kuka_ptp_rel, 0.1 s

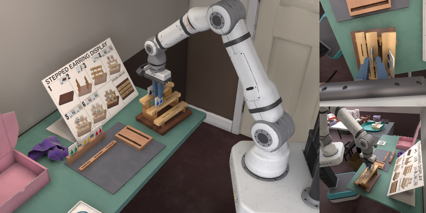R joints 41 29 103 0 51 -91, 452 -338 147, -3 3 -100, 76 -64 -5, 15. Torso joints 482. Base. Camera 387 1021 1111, 4 -80 -60, -100 -4 -1

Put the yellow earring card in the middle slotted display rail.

PTP_REL {A1 -0.82, A2 -1.07, A3 -1.57, A4 0.05, A5 2.65, A6 0.79}
GRIP(20.6)
